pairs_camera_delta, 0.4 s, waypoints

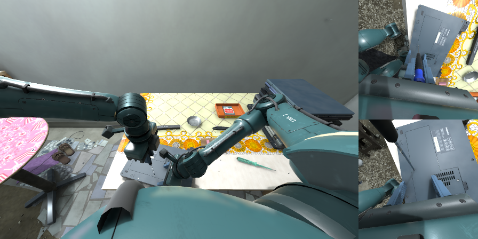R -67 237 519, -55 47 69, 25 -69 68, 66. L -104 127 416, 0 71 71, 23 -69 69, 17. Base. Head -20 45. Camera 573, 0 -71 -71

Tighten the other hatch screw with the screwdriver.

R: position x=+0 y=+2 z=+3 rotation rx=+1.0 ry=+0.6 rz=+0.4 grip=+1 | L: position x=-2 y=+4 z=+3 rotation rx=+0.0 ry=+22.3 rz=+22.2 grip=-17 | base forward=+0 left=+0 turn_left=+0.0
